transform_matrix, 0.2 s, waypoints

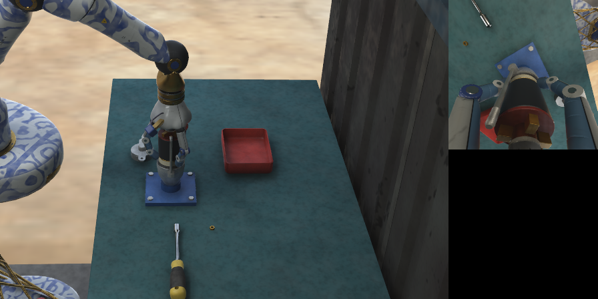R 494 129 109, 0 0 -100, -83 56 0, 52, tips 0 -33 146, 30 17 146, -30 17 146. Base. Camera 1089 -1169 1113, -28 77 -57, 93 36 4
matrix: -0.565 -0.825 0.003 0.494 -0.825 0.565 0.000 0.129 -0.002 -0.002 -1.000 0.109; gripper: 0.052; thumb: 0.000 -0.033 0.146; index: 0.030 0.017 0.146; middle: -0.030 0.017 0.146
base: 0.000 0.000 0.000

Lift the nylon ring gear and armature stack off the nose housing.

matrix: -0.564 -0.826 0.003 0.494 -0.826 0.564 0.000 0.129 -0.002 -0.002 -1.000 0.114; gripper: 0.037; thumb: 0.000 -0.020 0.142; index: 0.013 0.007 0.140; middle: -0.012 0.007 0.140
